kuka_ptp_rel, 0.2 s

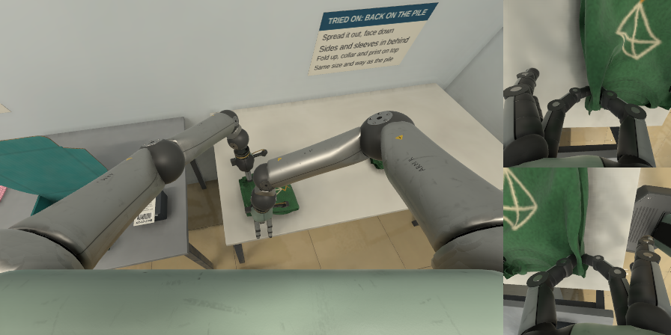R joints 73 10 -124 95 -53 -27 -19, 403 -32 61, 12 2 -99, -97 -20 -12, 1, tips 0 -22 144, 23 83 143, 0 -3 143, -23 78 145. L joints 59 -1 -78 31 -67 -16 125, 583 10 65, -5 -16 -99, -98 -20 9, 2, tips 0 20 144, 23 -78 145, 0 1 144, -23 -87 141. Torso joints 932. Base. Head 0 57. Camera 126 0 845, 54 0 -84, 0 -100 0

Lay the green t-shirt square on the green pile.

R: PTP_REL {A1 0.78, A2 0.71, A3 0.32, A4 1.30, A5 -0.64, A6 0.06, A7 0.45}
R: GRIP(0.0)
L: PTP_REL {A1 0.28, A2 0.51, A3 0.52, A4 1.85, A5 -0.95, A6 -0.76, A7 1.26}
L: GRIP(0.0)
